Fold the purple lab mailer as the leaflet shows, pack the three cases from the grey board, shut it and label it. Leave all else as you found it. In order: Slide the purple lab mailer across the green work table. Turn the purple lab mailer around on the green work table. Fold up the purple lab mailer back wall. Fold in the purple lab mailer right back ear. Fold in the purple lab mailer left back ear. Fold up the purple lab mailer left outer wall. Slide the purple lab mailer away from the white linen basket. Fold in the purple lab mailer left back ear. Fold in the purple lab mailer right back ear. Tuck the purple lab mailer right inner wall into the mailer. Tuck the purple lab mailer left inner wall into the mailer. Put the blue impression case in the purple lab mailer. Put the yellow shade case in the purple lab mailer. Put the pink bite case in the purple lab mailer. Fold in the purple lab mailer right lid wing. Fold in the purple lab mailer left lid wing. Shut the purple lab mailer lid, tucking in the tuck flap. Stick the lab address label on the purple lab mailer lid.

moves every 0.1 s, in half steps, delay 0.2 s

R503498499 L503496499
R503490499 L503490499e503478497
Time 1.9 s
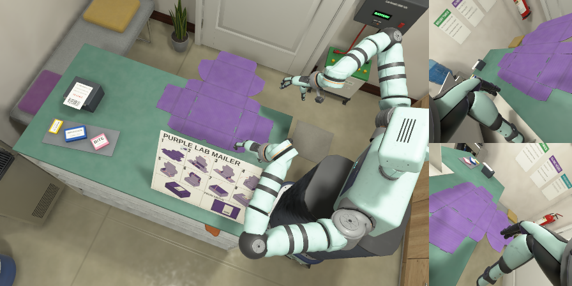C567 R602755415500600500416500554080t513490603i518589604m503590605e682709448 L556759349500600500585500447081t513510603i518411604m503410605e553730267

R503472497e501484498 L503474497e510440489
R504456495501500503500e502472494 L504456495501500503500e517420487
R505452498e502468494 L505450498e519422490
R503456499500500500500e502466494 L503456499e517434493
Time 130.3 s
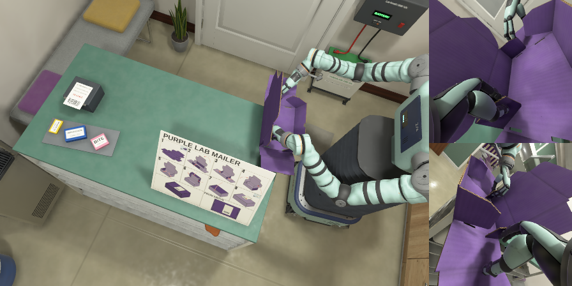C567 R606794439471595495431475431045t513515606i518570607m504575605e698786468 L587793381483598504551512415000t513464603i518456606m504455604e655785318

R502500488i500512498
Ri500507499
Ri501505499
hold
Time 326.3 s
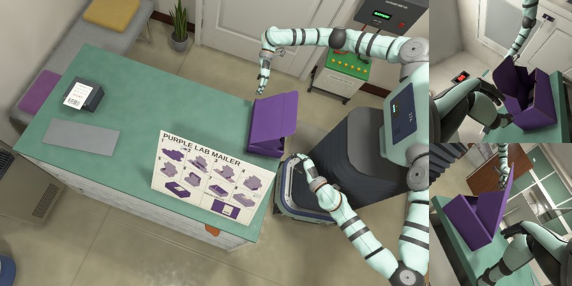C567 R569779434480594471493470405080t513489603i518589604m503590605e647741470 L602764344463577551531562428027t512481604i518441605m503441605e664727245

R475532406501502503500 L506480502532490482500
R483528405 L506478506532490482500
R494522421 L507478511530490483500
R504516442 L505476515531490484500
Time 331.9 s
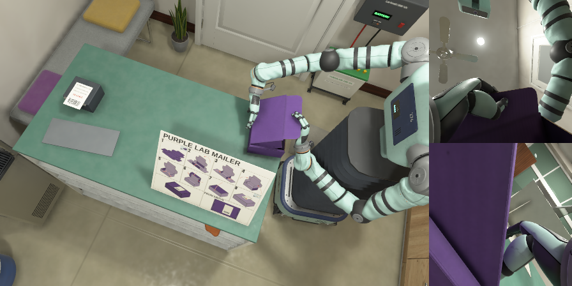C567 R564791402480594472492470405080t511489603i514588604m503590605e641745450 L604761392450492586488599502000t522454597i517448606m503452604e670782302

Rt504500500i506503499
Ri507503499
Ri507504499
Ri508504499
Rt502501500
Rt503501500i509504499
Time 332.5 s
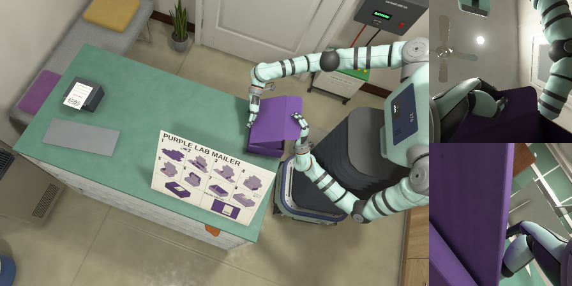C567 R564791402480594472491470405080t514491603i514588604m503590605e641745450 L604762392449493586489599502000t522453597i517447606m503452605e671782302

hold
Rt503501500i510503499
Rt503501500i510503499
Rt502502500i510503499
Rt502502500i511504499
Rt501501500
Rt500501500i511504498
Ri511503499
hold
Ri511503499
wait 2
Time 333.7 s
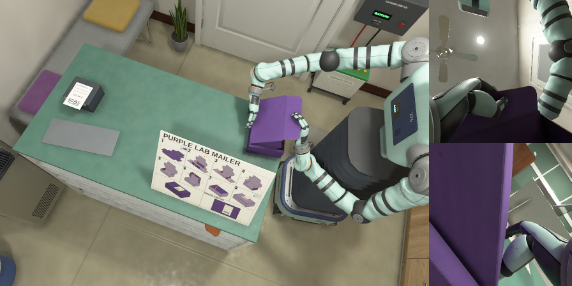C567 R563791402480594472491470405080t513495603i518589604m503590605e641745450 L604762392449493586489599502000t523453597i517447606m503452605e671782302

Rt501499500
hold
Ri511502499
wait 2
L497502501498500495500
L508494501498500493500
L508490503500500494500
Rt499497501 L501488503
Rt499496500i505501499 L490488503500500500500
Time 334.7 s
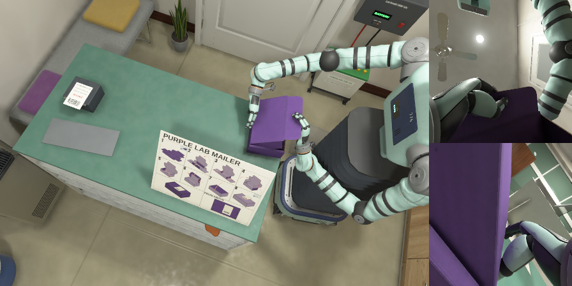C567 R563791402480594472491470405080t514495603i522591604m503590605e641745451 L605761392449495586492600501000t522454598i517448606m503453605e673782301

Rt499496500i503500500 L482488504501500503500t496485490i500524489m501508496
Ri502500500 L480500503502500505500
Ri501501500 L482512502502500507500
Ri503501500 L484516503501498504500t495487491i500525488m501509495
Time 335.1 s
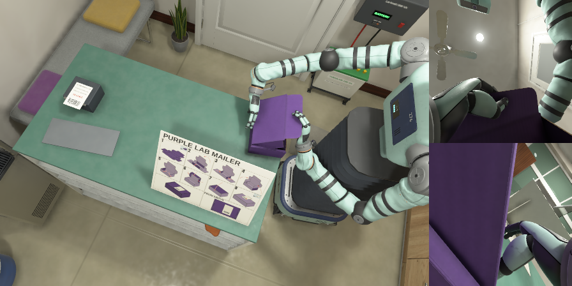C567 R564791402480594472492470405080t513490603i522590604m503590605e641745451 L603759392450494586490599502000t522454598i517448606m503453604e670782302

Ri503501500 L482520502
Ri503501500 L481522500
L482522498498500495500
Rt502499500
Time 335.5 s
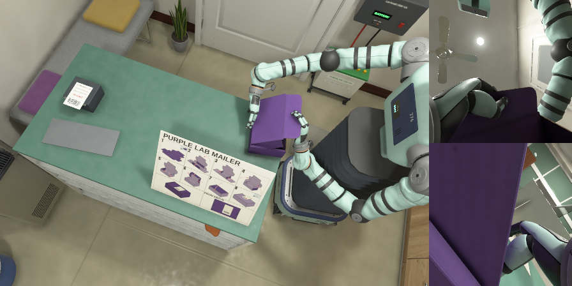C567 R564791402480594472492470405080t511490603i518589604m503590605e641745450 L603761392450491586487599502000t523453597i517447606m503451605e669782303

L486512503498498495500
Ri507501500 L486512503t495489494
Rt503500500
Ri508501500 L486510503
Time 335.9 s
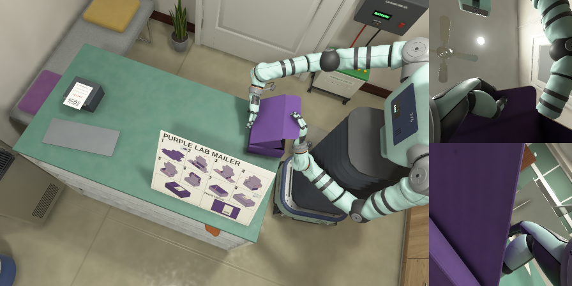C567 R564791402480594472491470405080t511489603i516589604m503590605e641745450 L602762392450492586488599503000t523452596i517446606m504449605e669782303

Rt504500500 L490500503
L497490501496500494500
Ri508501500 L499490502498500495500
L499494504
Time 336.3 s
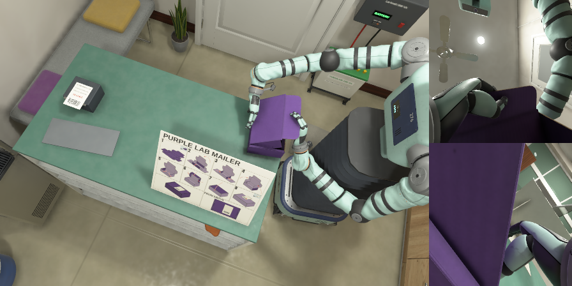C567 R564791402481594472491470405080t513490603i517589604m503590605e641745451 L602761392450493586489599502000t523453597i517447606m504450605e670782302

L494502504501498503500t495487492
L490510503502498507500
Rt499500500 L489514500
Ri505500500 L487516500499500497500
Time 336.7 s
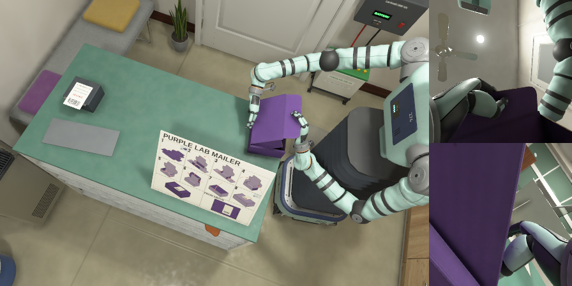C567 R564791402480594472492470405080t515489603i519589604m503590605e641745451 L603760392450492586488599502000t523454597i516448606m504452605e669782302

Ri505500500 L485518499498500493500
Ri505500500 L484520498497498490500t494491494i500525489
Rt500500499 L483522500496498488500t493497498i500521492m500510496
Rt501501499 L483524500496500488500t495499500i500515495m500508497
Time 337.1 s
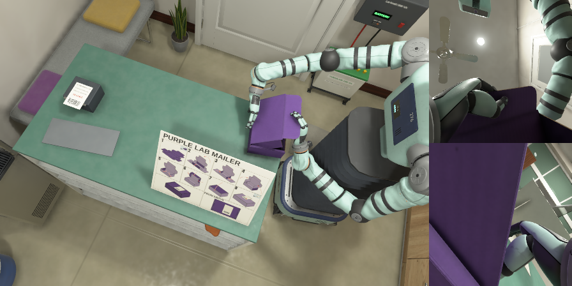C567 R564791402480594472491470405080t513489603i517589604m503590605e641745451 L602762392450492586489599502000t523452597i517446606m504449606e669782303

Ri507501500 L482524502497500486500t499499500i499506499m500504499
Rt501502501 L484520503497500486500t502497499i499499500m500502499
Rt500501501i507501500 L489516502497500486500t503496497i499498500m500504498
L493514502495500485500t503494497i499500500m500508498
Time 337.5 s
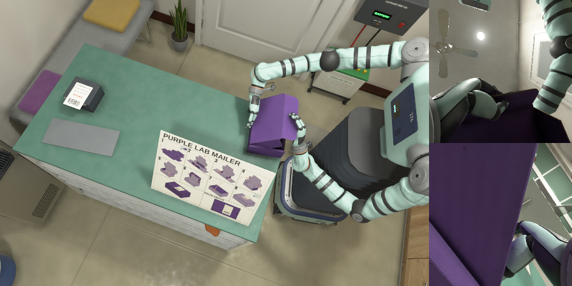C567 R563791402480594472491470405080t513491602i517589604m503590605e641745451 L601765392449497586496600501003t520459600i518445606m503442608e670782302

Rt501502501 L495514502495498485500t503496497i499501499m500510498
Rt501502500 L495516502497498486500t503499497i499499499m499509497
L492518504496500482500t499512501i499498498m499509496
L492520504493500478500t496515503i499501498m498515495
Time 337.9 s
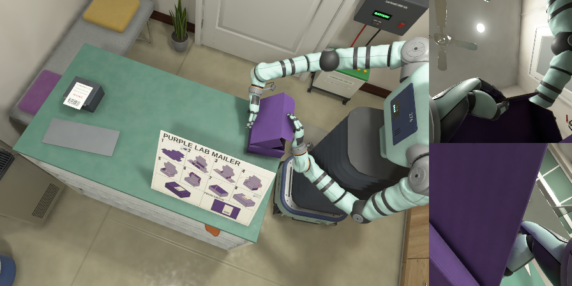C567 R564791402480594472492470405080t513492603i518589604m503590605e641745451 L600768392449502586504600500010t520459600i518440607m505433608e672782302

Rt501501500 L492520504494500476500t493522504i500499498m497515496
L492520504494500476500t493521502m497518495
Rt501501500 L490522505494500476500t495517501i501499501m496520495
Rt501500500 L490518503495500479500t498504501m498504499
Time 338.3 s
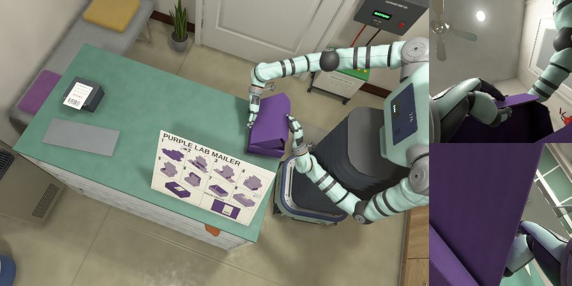C567 R564791402480594472492470405080t513494603i518589604m503590605e641745451 L600771392450510586517599498032t515478604i517439604m506429607e674783301

Rt499497500i503500500 L497508501497498484500t500500501m500498502
Rt499495500i502499500 L501504498497498490500t502489499i500503499m500498502
Lt502481497i500509498m500504500
Rt499498500i500499500 Lt502476494i500513496m500506498
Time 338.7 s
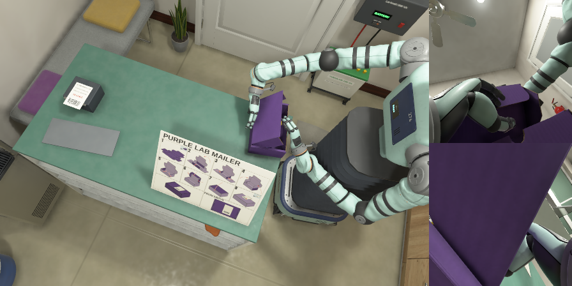C567 R564791402480594472492470405080t514491603i522590604m503590605e642745452 L598775392452520585530595495033t512485604i518439605m504440605e675783301

Lt500503501i500498501m500497501
Ri499501500 Lm500494502
Ri499501500 Lm500493502
Ri498500500 Lm499495501
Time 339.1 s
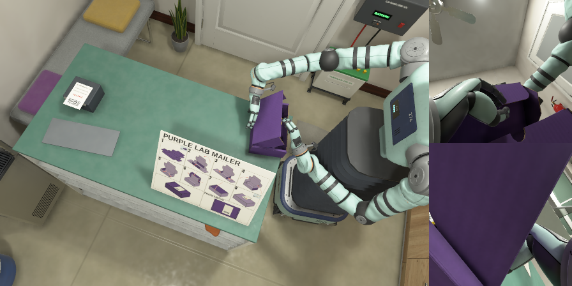C567 R564792402480594472493470405080t513489603i521589604m503590605e642745452 L598775392452520585530595494015t513472602i518446604m504443604e675783301

hold
Ri499499500 Lm499498501
Ri499500500
L506498494499502496500t500497500i500502500m500503500
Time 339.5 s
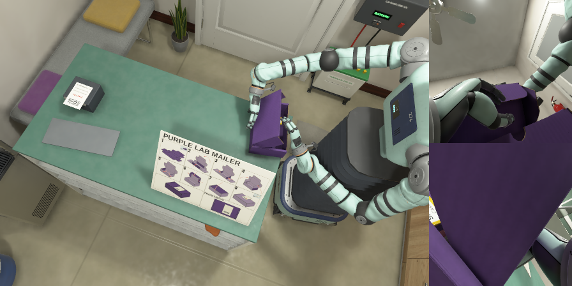C567 R564792402480594472493470405080t512489603i519589604m503590605e642745452 L598775392452520585530595495031t513482605i518440606m503437605e675783301

L523498477500506483500t500495499i500504499m500502499
Ri500500499 L532498465500508477500t501488497i500509498m500504498
Rt501500500 L523498477501504485500t501481495i500513497m500506498
Ri500501500
